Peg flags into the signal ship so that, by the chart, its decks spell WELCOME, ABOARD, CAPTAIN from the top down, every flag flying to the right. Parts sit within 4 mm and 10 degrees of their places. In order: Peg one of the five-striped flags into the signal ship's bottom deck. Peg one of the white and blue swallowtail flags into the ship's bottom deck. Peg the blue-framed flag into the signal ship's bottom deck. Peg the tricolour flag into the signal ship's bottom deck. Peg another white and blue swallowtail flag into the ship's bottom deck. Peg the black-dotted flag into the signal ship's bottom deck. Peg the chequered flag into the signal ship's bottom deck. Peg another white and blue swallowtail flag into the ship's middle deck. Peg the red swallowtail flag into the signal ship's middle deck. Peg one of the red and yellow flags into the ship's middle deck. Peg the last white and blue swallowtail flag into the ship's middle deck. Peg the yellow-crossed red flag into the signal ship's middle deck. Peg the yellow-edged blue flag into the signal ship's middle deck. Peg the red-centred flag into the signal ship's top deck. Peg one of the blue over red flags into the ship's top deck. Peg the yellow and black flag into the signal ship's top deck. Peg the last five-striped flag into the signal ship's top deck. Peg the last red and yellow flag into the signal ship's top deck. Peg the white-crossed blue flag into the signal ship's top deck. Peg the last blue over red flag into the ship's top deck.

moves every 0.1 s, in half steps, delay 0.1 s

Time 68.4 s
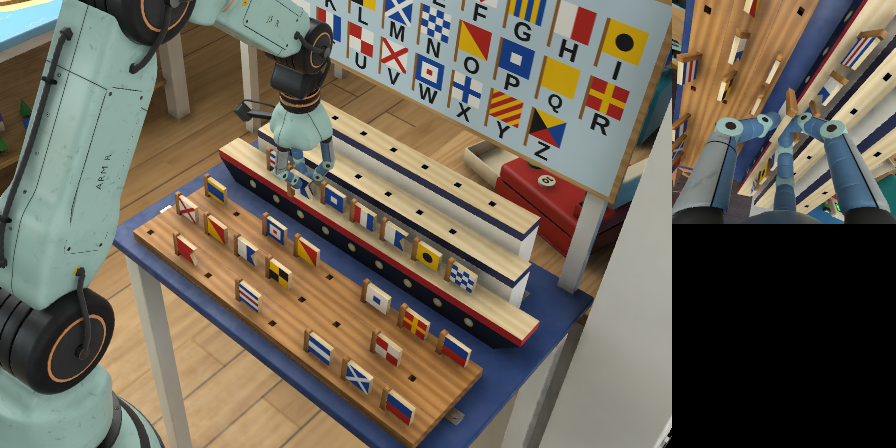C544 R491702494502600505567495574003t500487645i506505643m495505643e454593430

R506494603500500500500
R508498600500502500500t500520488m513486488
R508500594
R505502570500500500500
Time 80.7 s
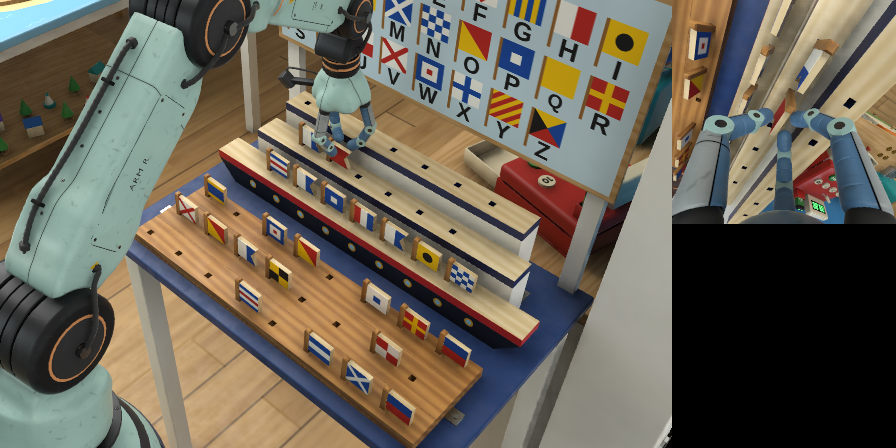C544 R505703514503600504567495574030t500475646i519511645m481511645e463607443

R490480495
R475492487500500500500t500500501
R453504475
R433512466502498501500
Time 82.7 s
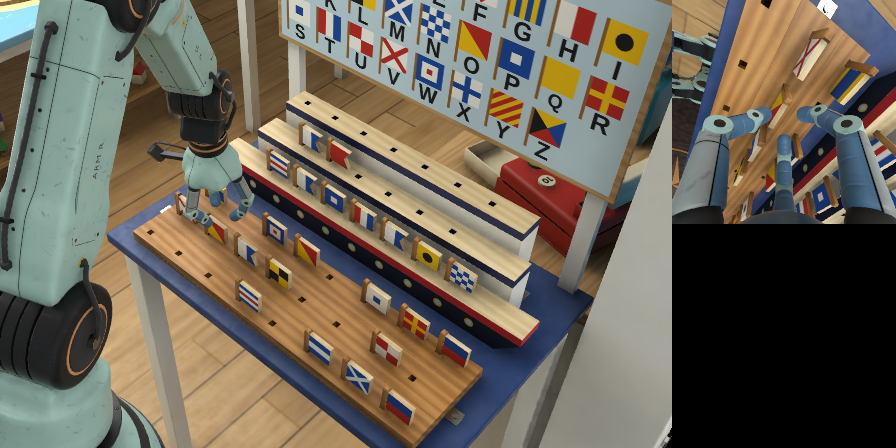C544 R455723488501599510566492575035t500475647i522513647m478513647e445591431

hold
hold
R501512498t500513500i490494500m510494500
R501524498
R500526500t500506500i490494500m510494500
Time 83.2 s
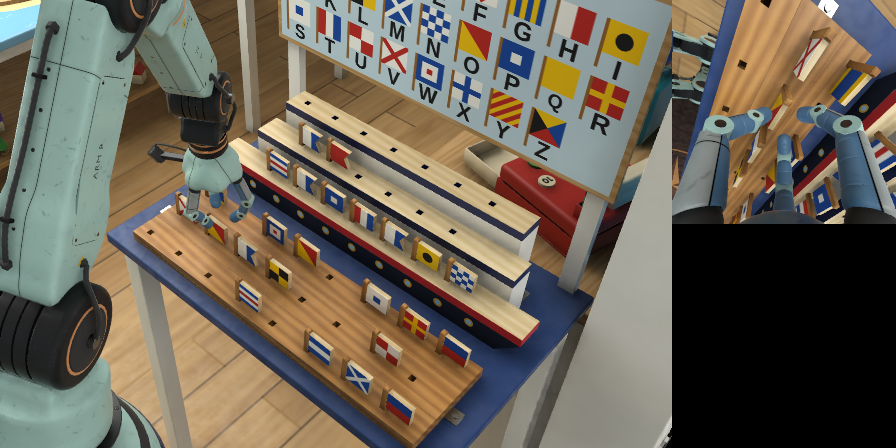C544 R456725488501600510566492575024t500482647i518510647m482510647e445592433

R500522500t500504499
R500514500t500505498i496498498m504497498
R500510500t500511495i491494493m509494493
Rt500514493i486491490m514491490
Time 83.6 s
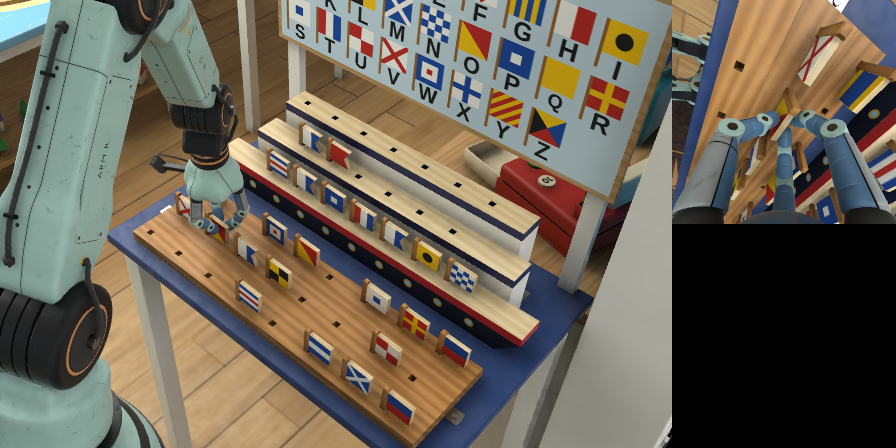C544 R456728488501600510566492575011t500486647i511507647m489507647e446594435

Ri489492492m511492492
Rt500515492i489491492m511490492
R501500502i489490491m511490491
R502490501t500516491m511489491
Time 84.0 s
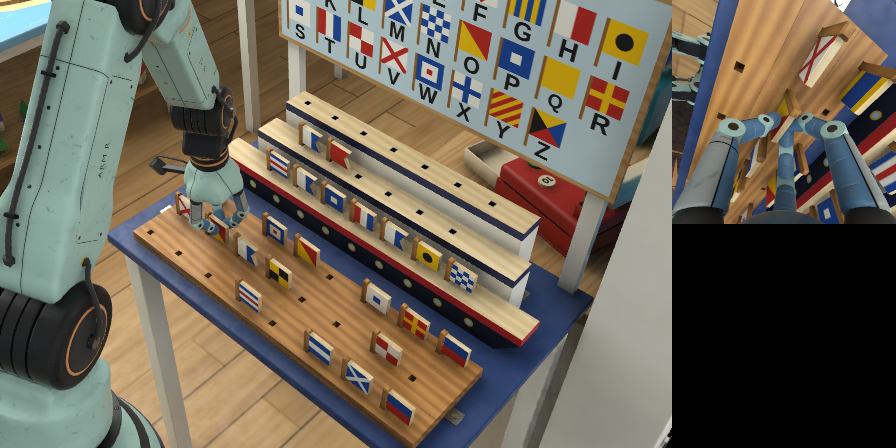C544 R455729488501600510566492575005t500488646i506507644m494507644e446594435

R502474499i489489491
R502450499t500517491i488489491m512489491
R504430501m512488490
R514420504
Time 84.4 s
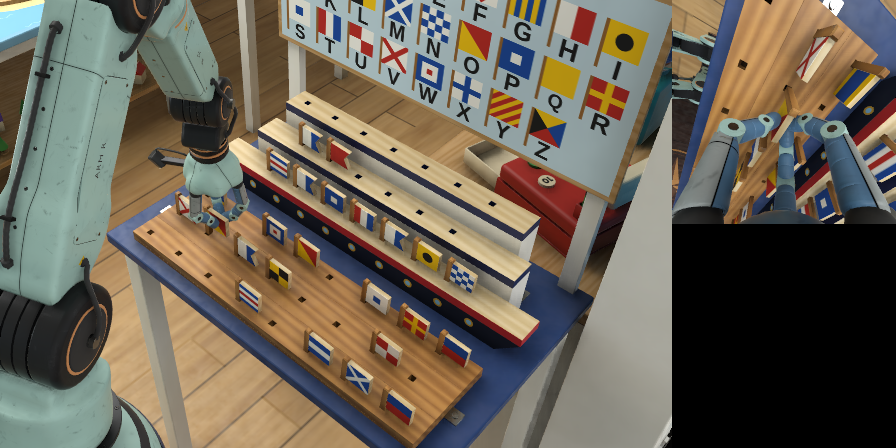C544 R456723488501599510566492575004t500488646i506506643m494507643e445591431

R530420508
R559432515498500499500i490489492m511489491
R584448520
R597460525496502499500
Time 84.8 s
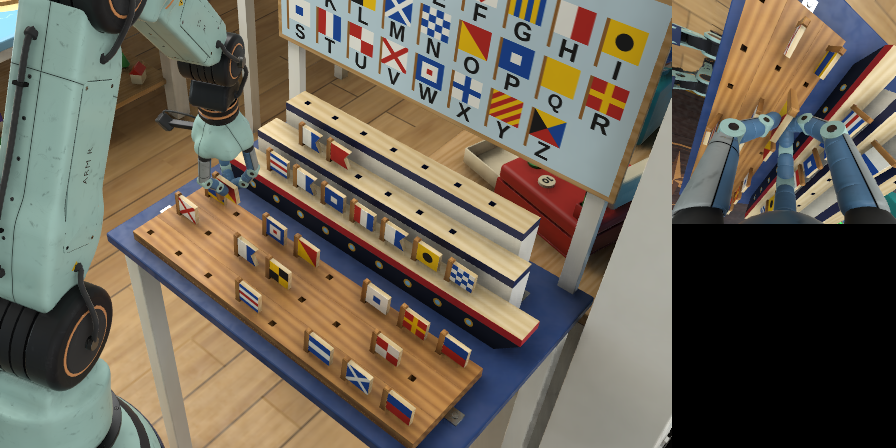C544 R463707489501600510566492575004t500488646i506506643m494506643e444586422

R602468525m510489492
R604470527498500499500
R604470527498500499500t500516491i491490493
R604470525497502497500
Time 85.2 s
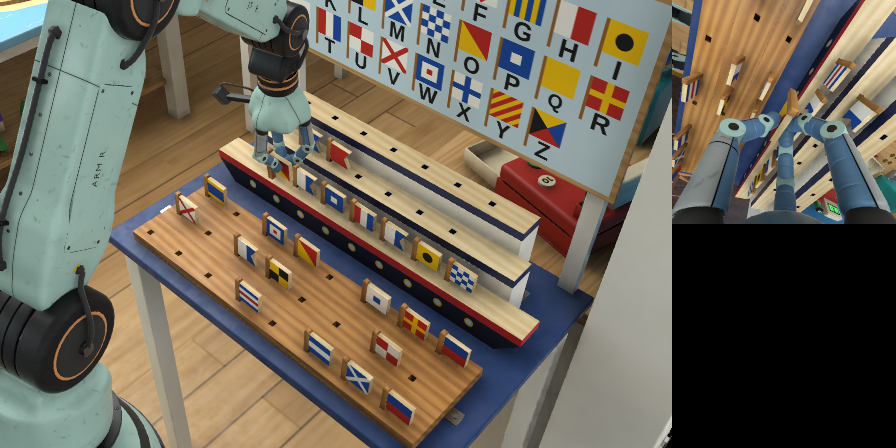C544 R485699495501600508566494575004t500488646i506506643m494506643e450590425

R602470525497502497500
R597468525497500497500
R593468524t500517490i491489493m509488492
R570488518
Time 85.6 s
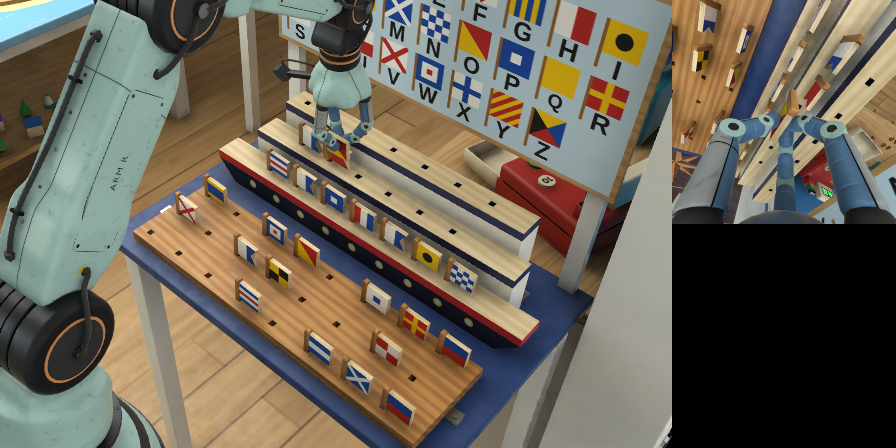C544 R510691501502600505567495574004t500488646i506506643m494506643e462599433

R543514510499502498500
R518538505
R504550501
R500546500
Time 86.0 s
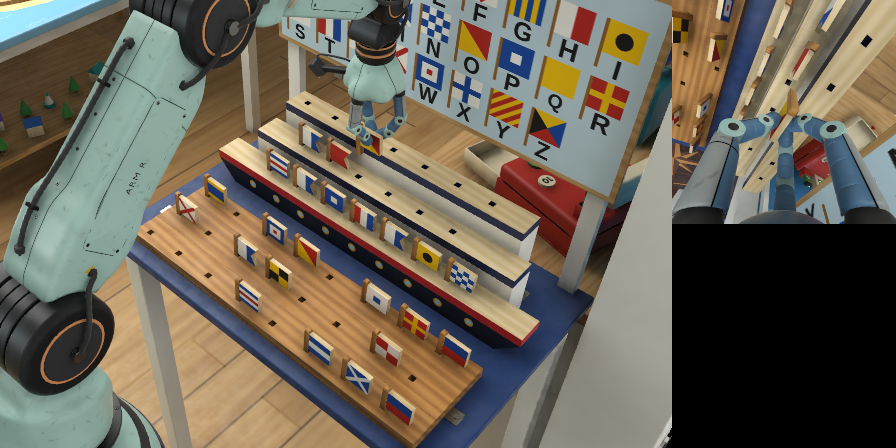C544 R518693503503600504567495574004t500488646i506506643m494506643e466603436

R500532500i492489494m508488493
R498518501
R498510499
R500504500
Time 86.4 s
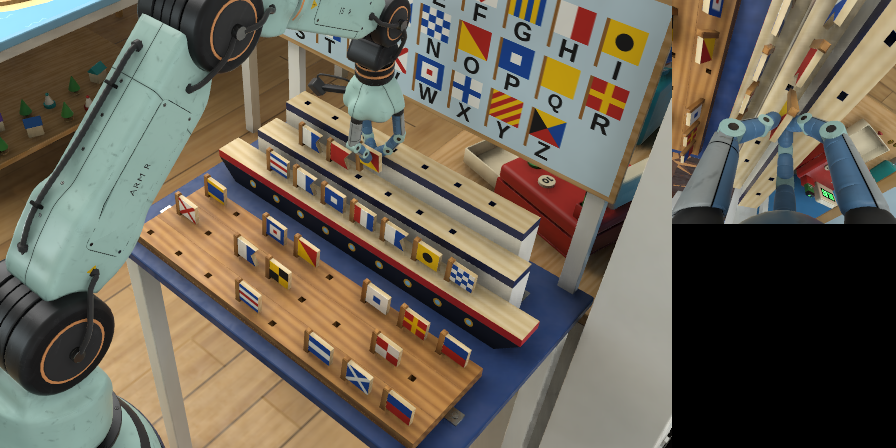C544 R518701503503600504567495574004t500487646i506506643m494506644e467605437

Rt500517491i494489494m508488493
R500500500
Rm507489494
R500500500t500516491i495490495m506489494
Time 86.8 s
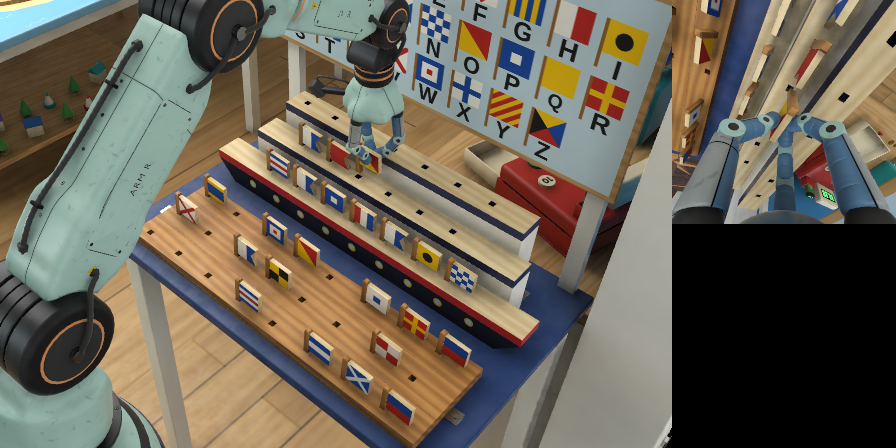C544 R518702503503600505567495574004t500487647i506506644m494506644e467605437

R499504498500498500500
R499510498501498502500i496490495m505490495
R499510498
R501510498501500502500
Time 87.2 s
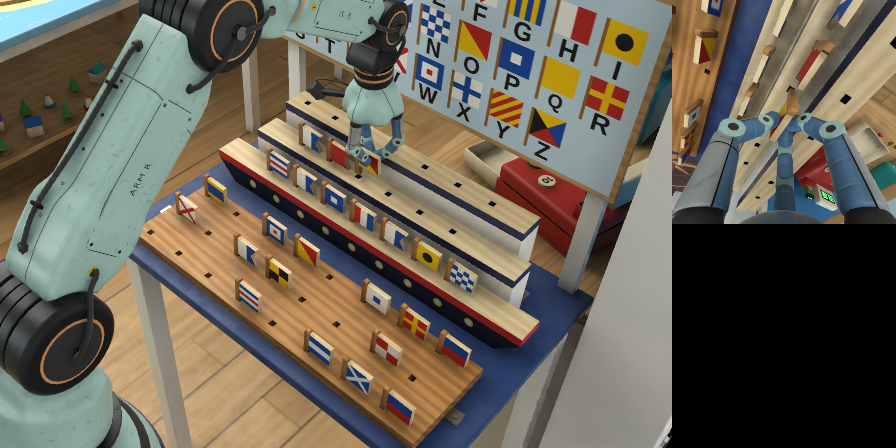C544 R518703503502600505566495575004t500487647i506506644m494506644e467606437

R502512499
R501512502
R501512502
R502512501
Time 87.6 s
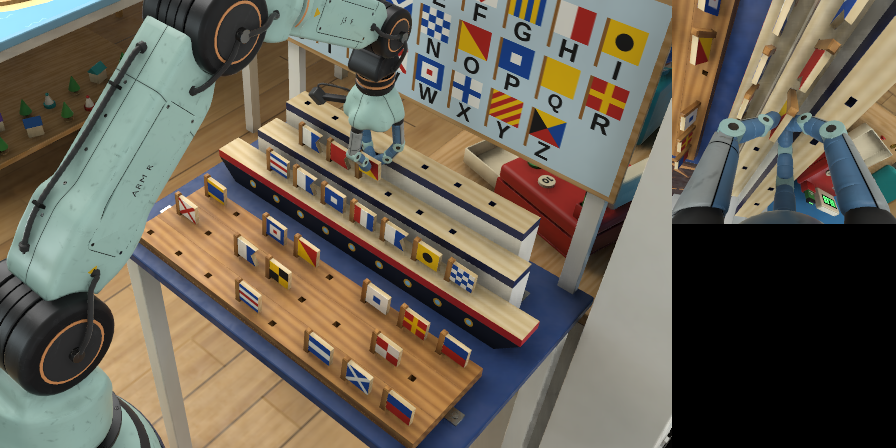C544 R518705503502600505567495575004t500487647i506506643m494506644e468606438

R502510501
R501510502
R501510502
R501508502t500517490i497490496
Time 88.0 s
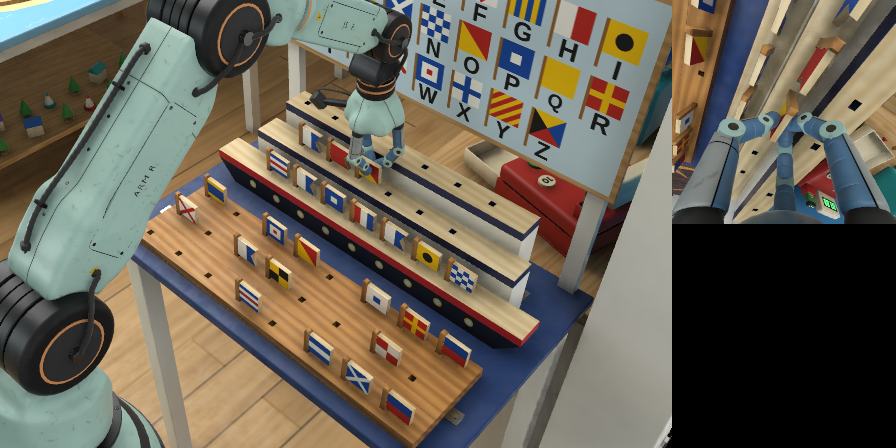C544 R518708503502600505567495575004t500487647i506505643m494506644e469608439

hold
hold
R500504500t500512494i497495497m504494497
R498504499t500503499i499498500m501498500
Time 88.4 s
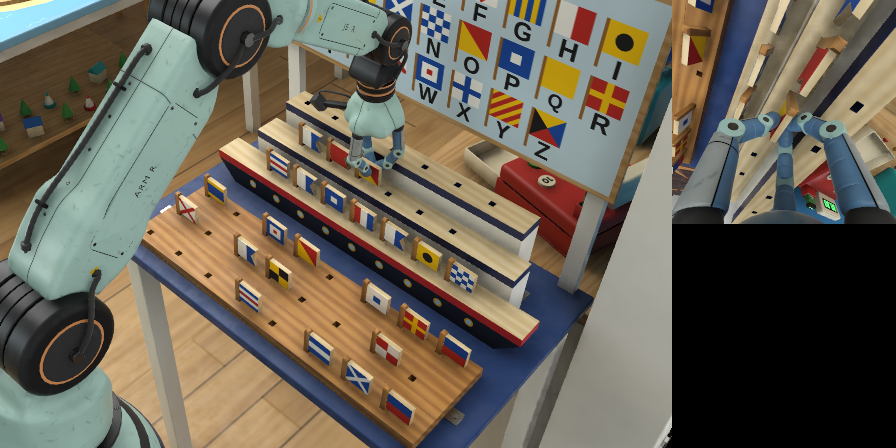C544 R518708503502600505567495575004t500487646i506505643m494506644e469608439

R498500499t500498500i501501500m499501500
R498496501t500496500i503501500m497501500
R498486501t500493500i507503500m493503500
R499474498t500489500i514506502m486506502
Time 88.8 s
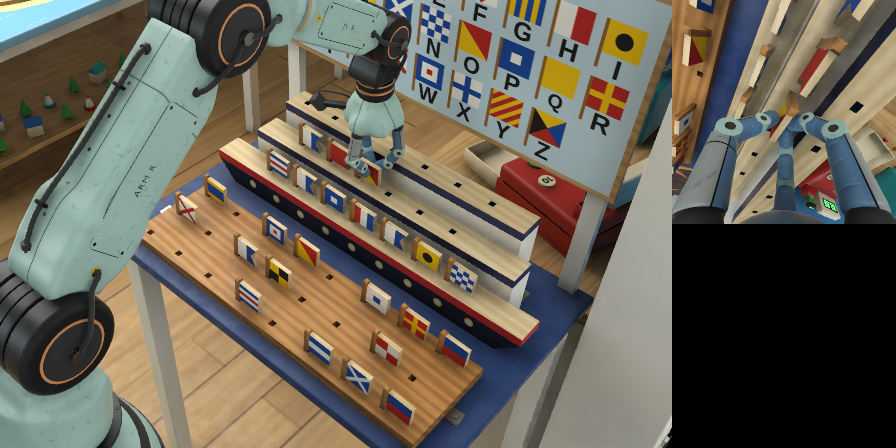C544 R518707503502600505567495575012t500482647i509508644m490508644e468607439

R499468498t500492500i513505502m487505502
R499472498i508503502m492503502
R490482495
R478492488502500499500i501500501
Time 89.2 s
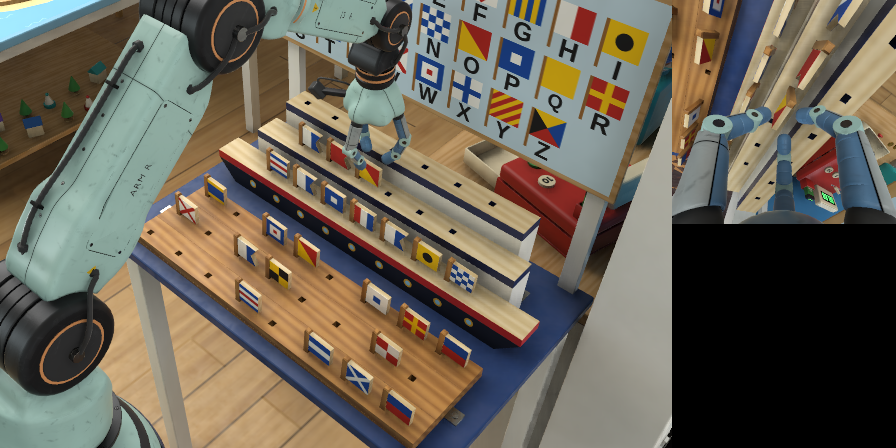C544 R517701502502600505567495575034t500475647i521512646m479513646e467605437

R453502475
R432512462502498501500i501500500
R422518457
R422524457
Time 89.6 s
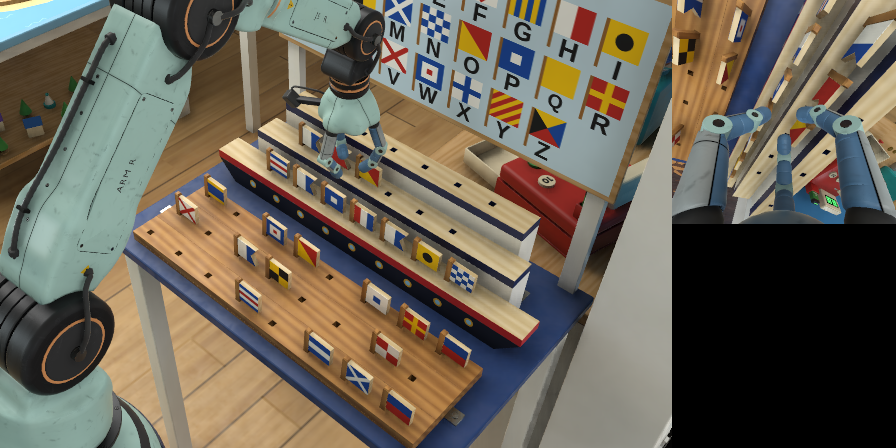C544 R506703496502600507566493575034t500475647i522512646m478513647e462598432

R422528457502500501500
R419530456
R419530456
R419532456501500502500
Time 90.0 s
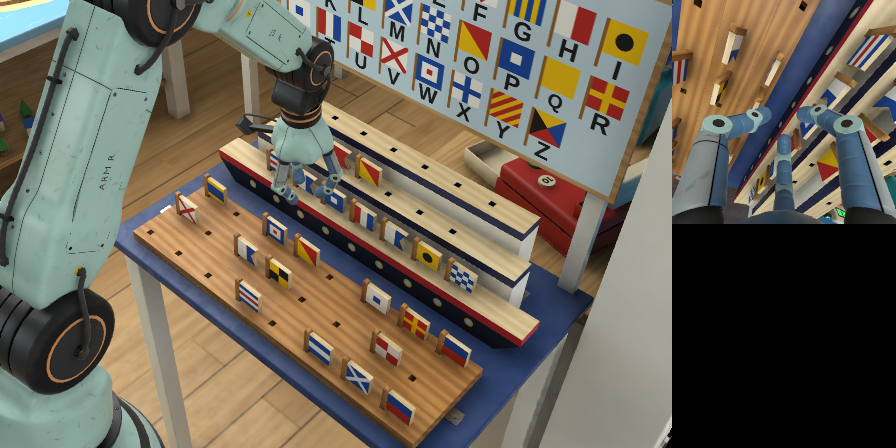C544 R486710485502600508566492575035t500475647i522513646m478513647e452590425

R422532457502500501500
R429532459
R446530468
R468528483501500502500
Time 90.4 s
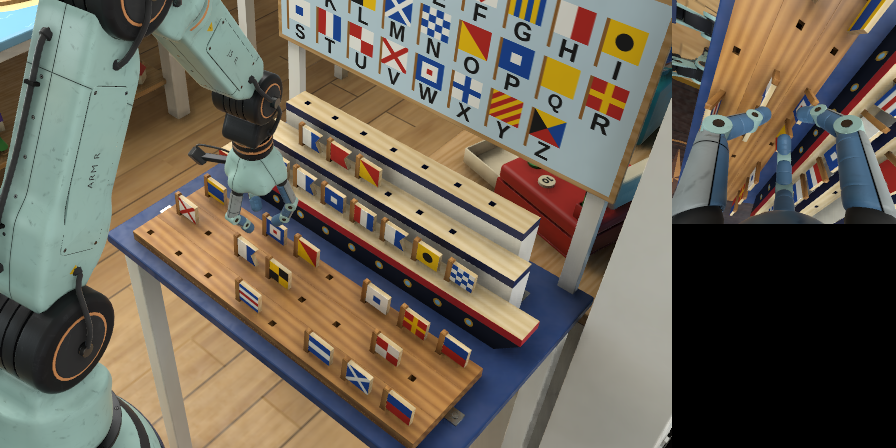C544 R472716477502600510566491575035t500475647i522513646m478513647e448587422

R485528492
R495526497
R500518500
R501510502
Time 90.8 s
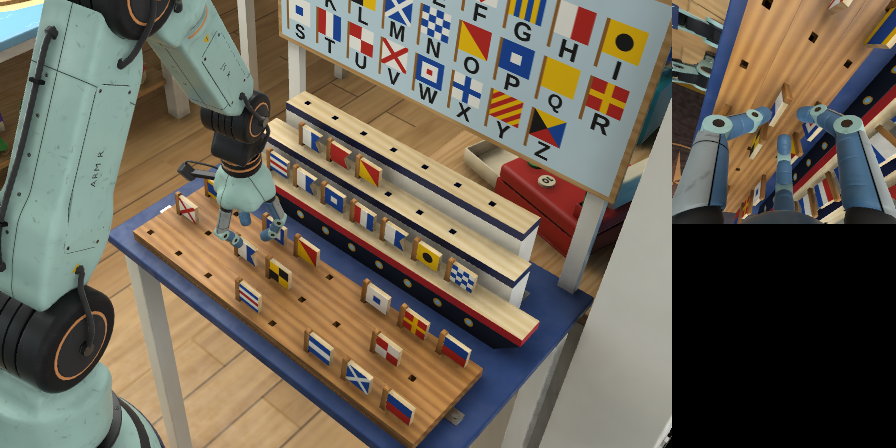C544 R469722476501600510566492574035t500475647i522513646m478513647e449589425

hold
hold
hold
R499514498t500512500i490494500m510494500
R499526498
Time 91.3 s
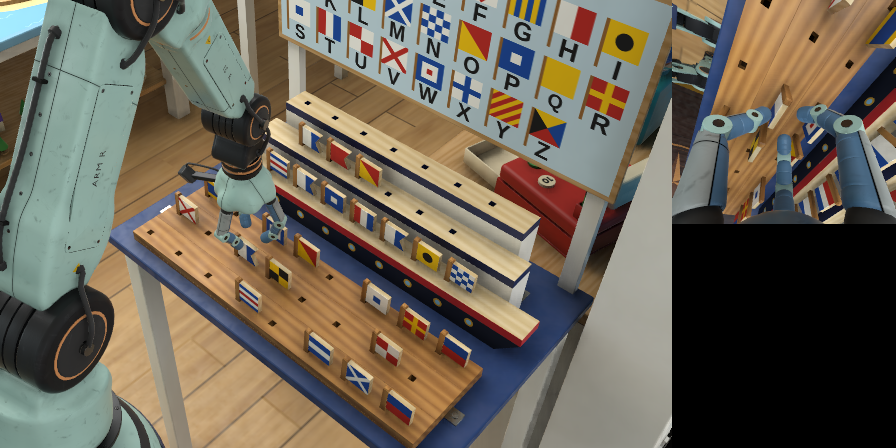C544 R469723476501599510566492575035t500475647i522513646m478513647e449589425

R502526499t500511500i490494500m510494500
R502522501t500506498i493496497m508495497
R500516500t500512493i486492491m515491490
R500508500t500518490i480488486m520488485
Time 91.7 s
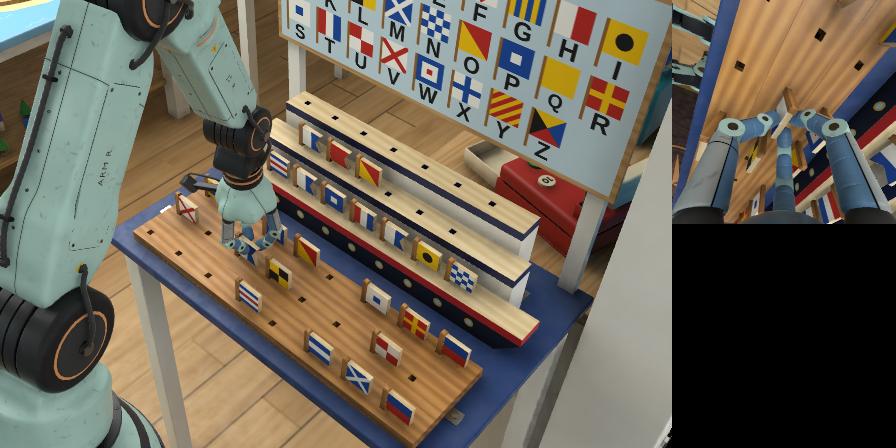C544 R470728476501600510566492575010t500486647i510507646m490507646e451592429

R501504502t500516491i486489490m514489489
Rt500518490i486488489m514487489
Rt500519489i486487489m514486488
hold
R502490499
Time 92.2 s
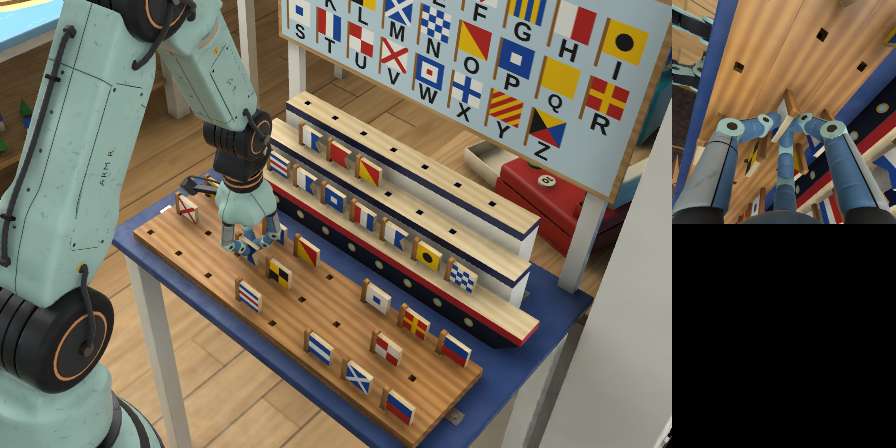C544 R469729476501600510566492575004t500488645i506506643m494506643e451592429

R502476499
R502454499
R504436501i487486489m513485489
R514428504
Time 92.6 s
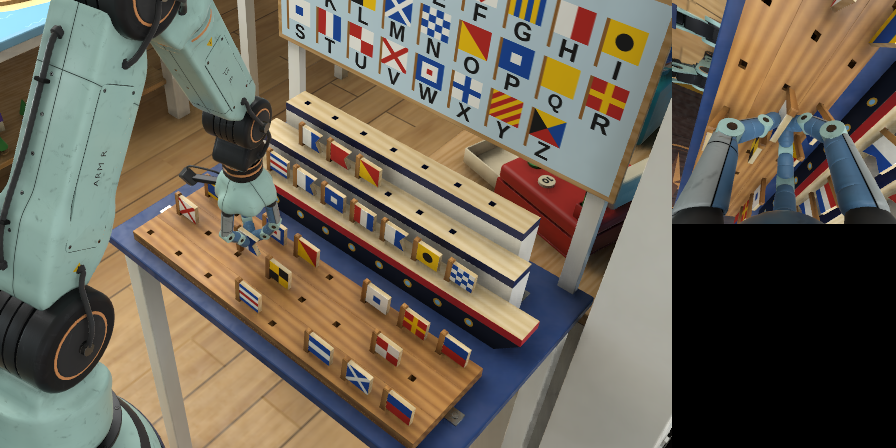C544 R470722476501599510566492575003t500487646i506506643m495506643e450589426

R530428508
R557436516498500501500t500519489i488487490m511486490
R582446523498500499500
R596456527496500499500i489487490m510486490
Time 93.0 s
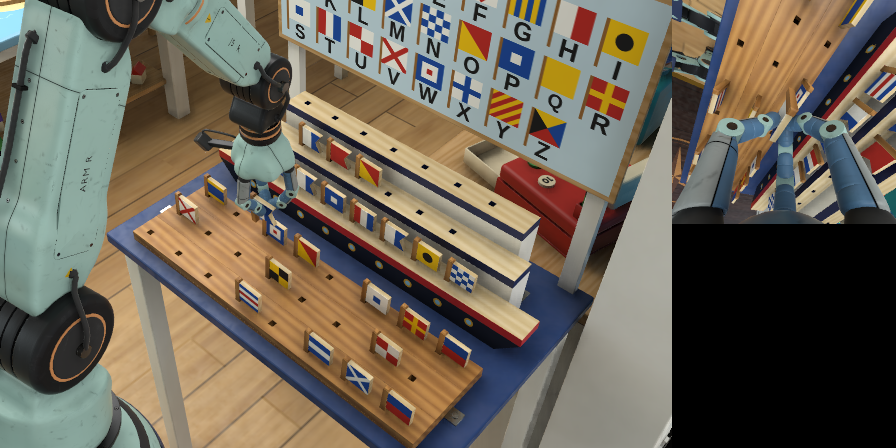C544 R479707478501600510566492575003t500487646i506505643m495505643e447585418

R601462528496500499500
R601464528i490487491m510486491
R599464528497502497500
R598464526
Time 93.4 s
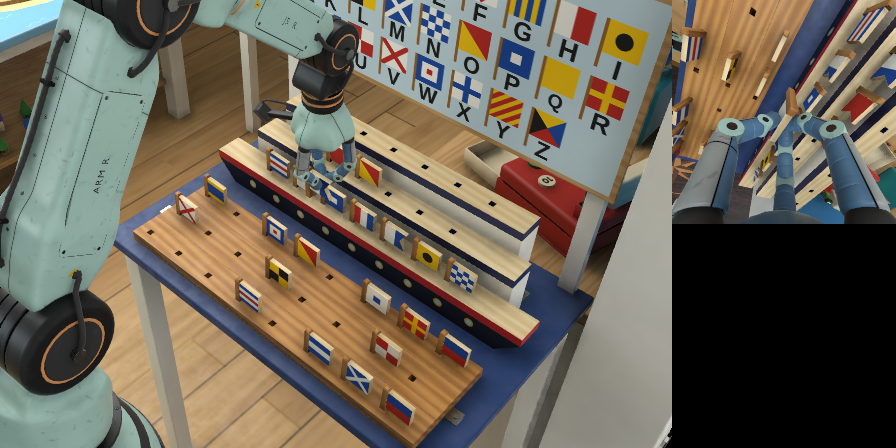C544 R501698484501600507566494575003t500487646i506505643m495505643e454589421

R601466528497502497500i491487491m509485491
R598466526
R591470524498500499500
R566492517i492487492m508486491
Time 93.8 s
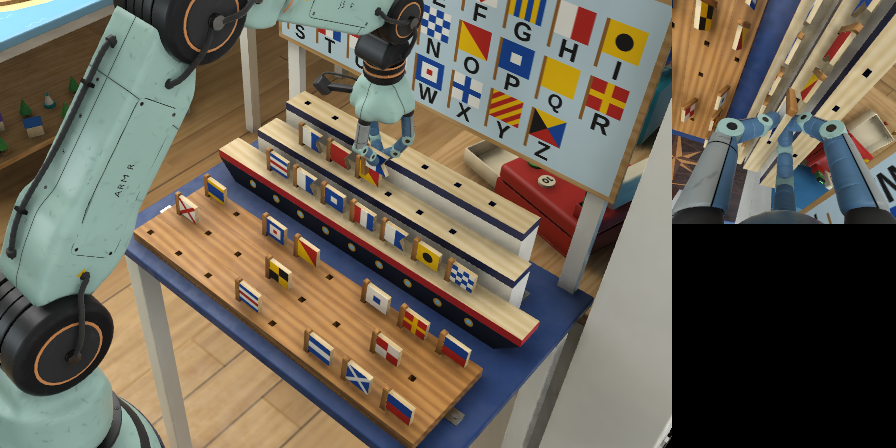C544 R523690490502600505567495574003t500487646i506505643m494505643e464596427

R541518512
R519538507t500520488m507485492
R504550501
R500544500
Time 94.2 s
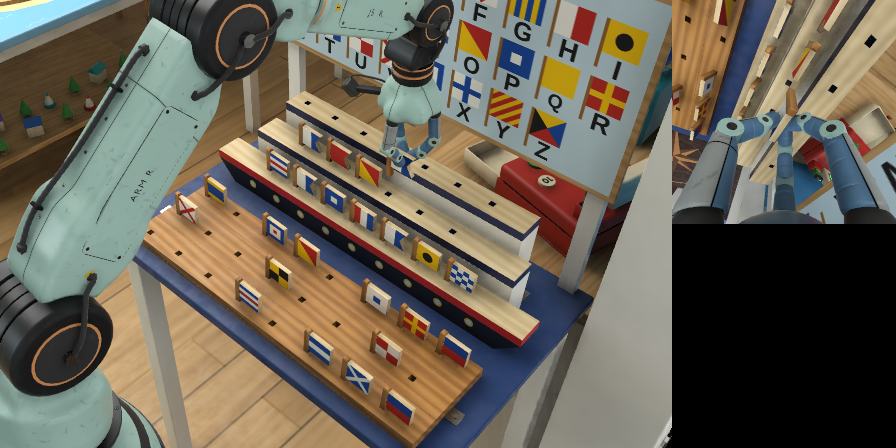C544 R531695492502600504567495574003t500487646i506505643m494505643e471604432

R498532501499500498500i493486492
R498518501
R500512500
hold
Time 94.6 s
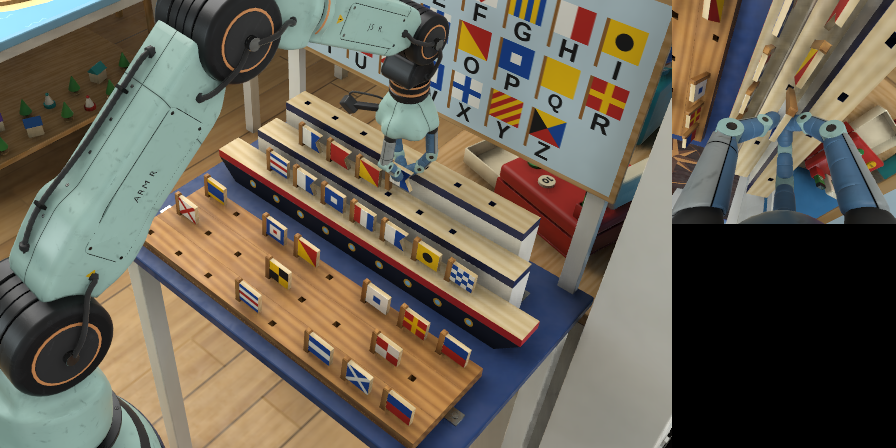C544 R530701492503600504567495574003t500487646i506505643m494505643e472606433

Rt500521487i494486493m506485492
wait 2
R498502501
R500508500500502500500
R500510500t500522486m505484493
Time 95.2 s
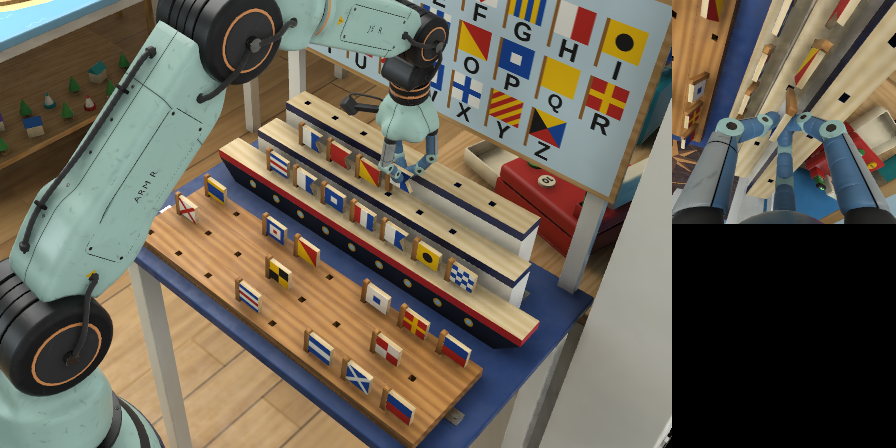C544 R530702492503600504567495574003t500487646i507505643m494505643e472606433

R500512500
R500512500
R500512500i495485493
R501510502
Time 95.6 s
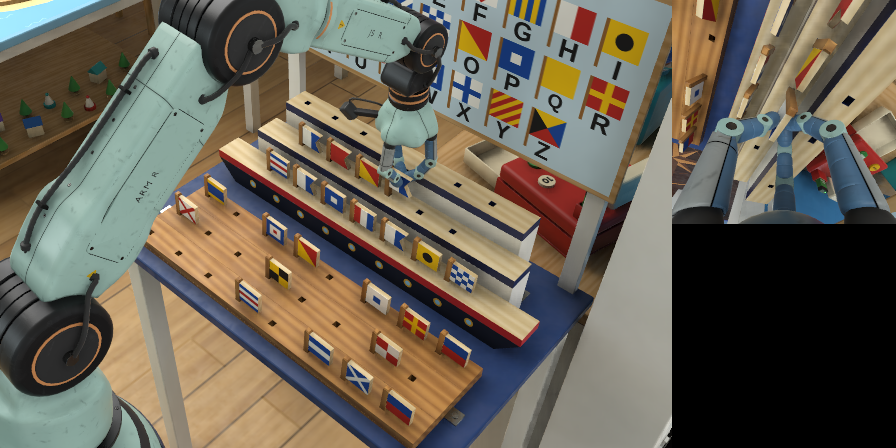C544 R531704492503600504567495574003t500487646i506505643m494505644e473607434

R501510502
R502510501
R500512500
R500510500
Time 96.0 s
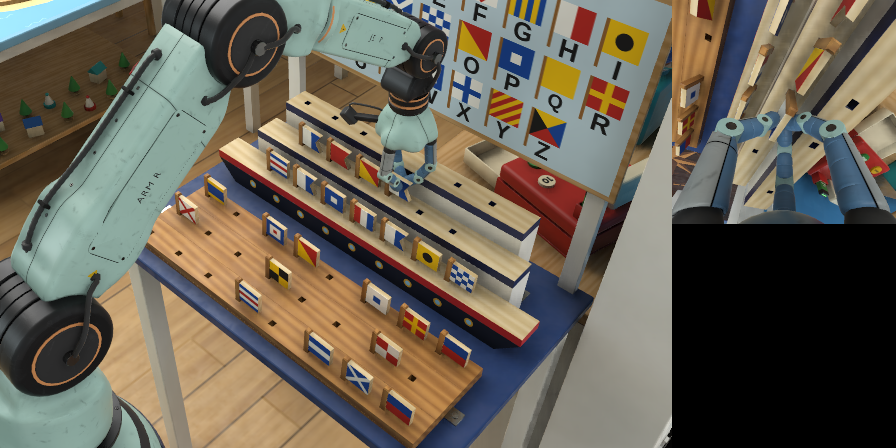C544 R531707493503600504567495574003t500486646i507504643m494504644e473608435

R500506500t500523485
hold
hold
R498504499t500512494i496494497m504494497
Rt500500501i499500500m501500500
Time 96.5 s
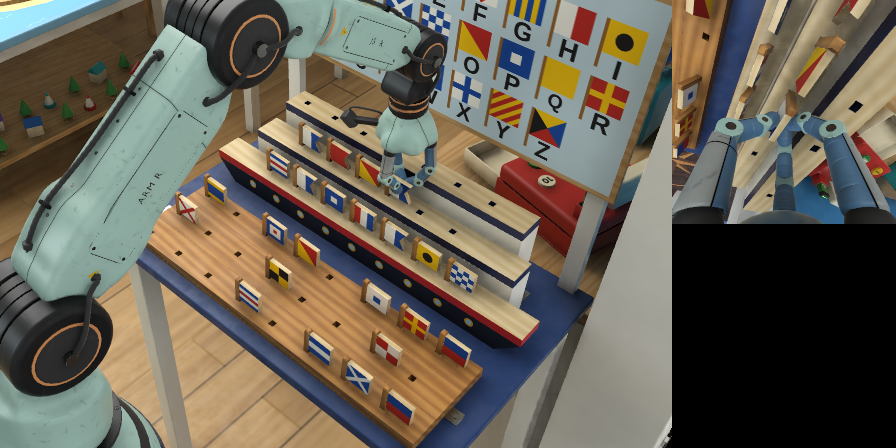C544 R531708493503600504567495574003t500486646i507504643m494504644e474608435

R498500499t500498500i502501500m498501500
R498496499t500496500i504501500m496501500
R498484499t500490500i511505501m488505501
R499470498t500490500i514506502m485506502
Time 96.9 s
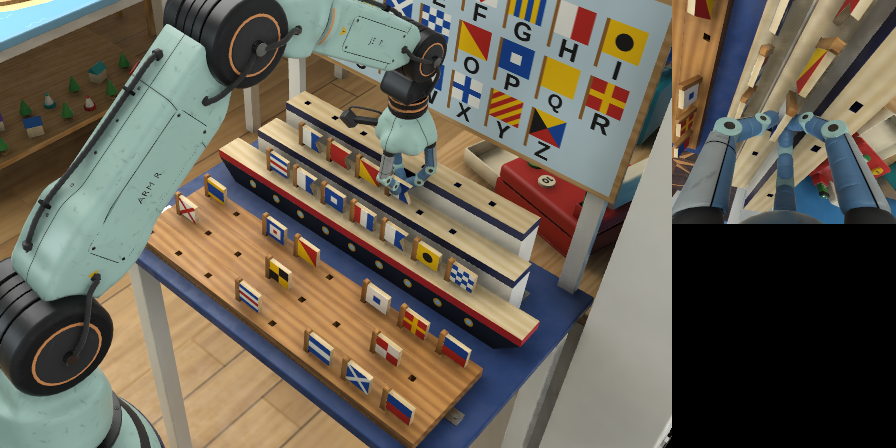C544 R531708492503600504567495574009t500484646i508507644m492507644e473608434

R500466500t500494500i513506502m485506502
R502470499i506503502m493503501
R502482487m499501500
R505494467m501500500
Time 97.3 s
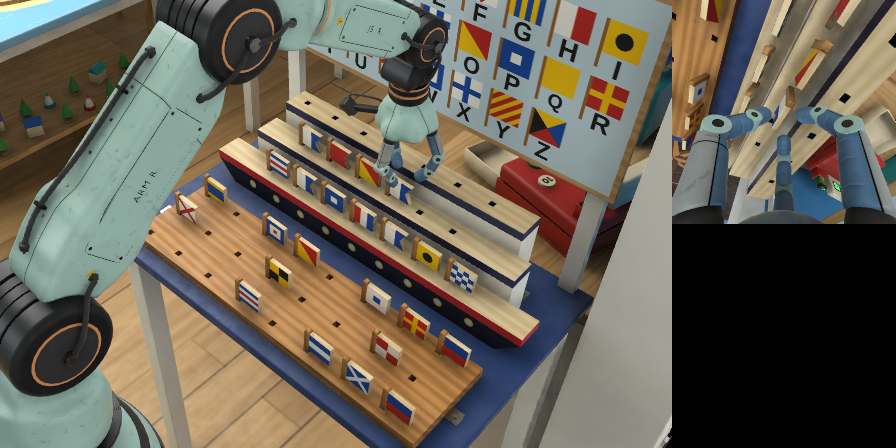C544 R531701492503600504567495574036t500475646i522513646m477513646e472605432

R507504439502500501500
R510512411504500501500
R511520398504498501500
R511526394502498501500
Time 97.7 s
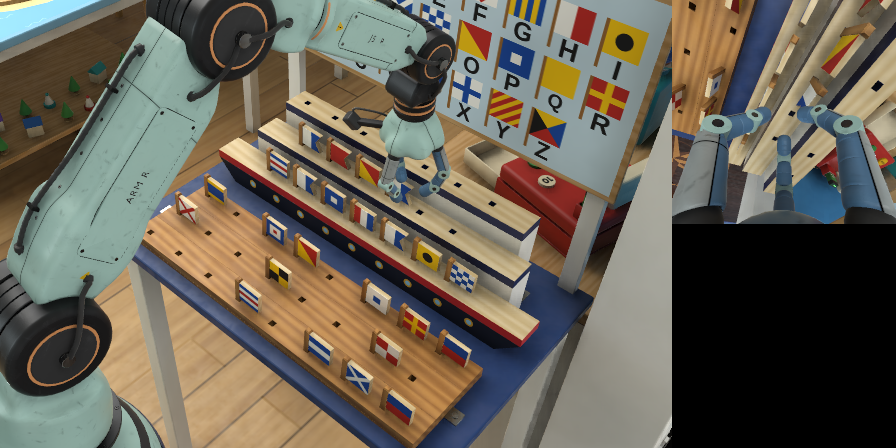C544 R532702480503600506567494574035t500475646i522513647m478513646e471600426

R511530394502498501500
R512530396
R513536398502500501500
R511544405502500501500
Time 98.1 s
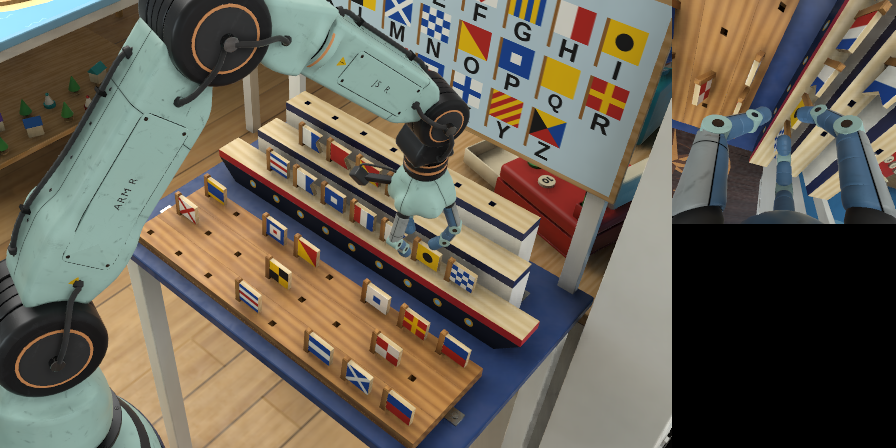C544 R535708456502600509566492575035t500475646i522513647m478513646e471595417

R507548429
R505546456500498500500
R502538480
R499528496
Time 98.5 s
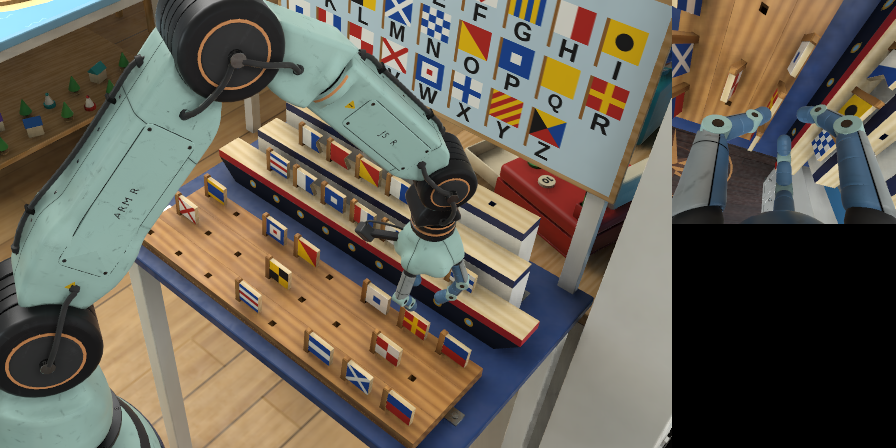C544 R536718440502599510566491575035t500475646i522513647m478513646e476597413

R498520501
R500512500
hold
hold
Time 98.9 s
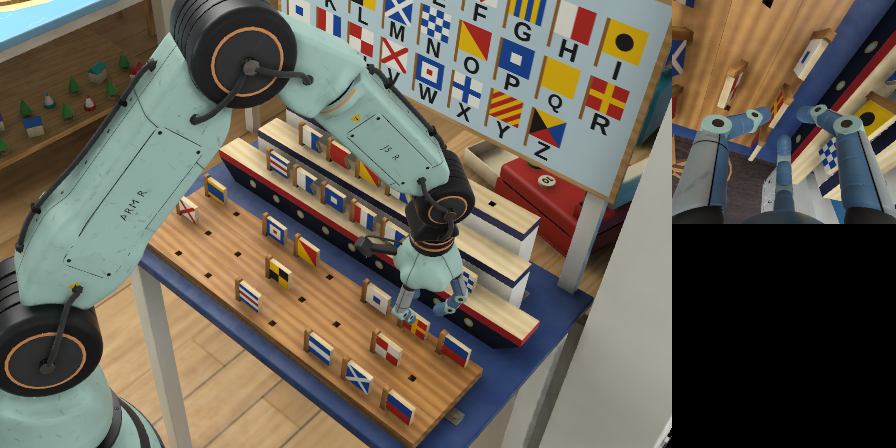C544 R536723440502599510565491575035t500475646i522513647m478513646e478599413

hold
R500514500t500511500i490494500m509495500
R501526502
R501528502t500511500i490494500m510494500
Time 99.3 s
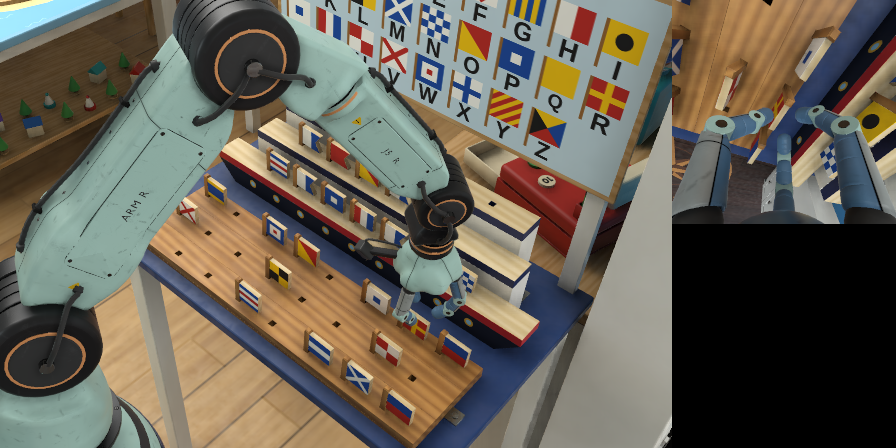C544 R536725440502599510565491575025t500481647i518510647m481511646e479599414

R501522502t500503499i496497498m504498499
R500514500t500508496i489494493m510494494
R500508500t500515491i481489487m518489488
R500504500t500519489i478487484m521487485
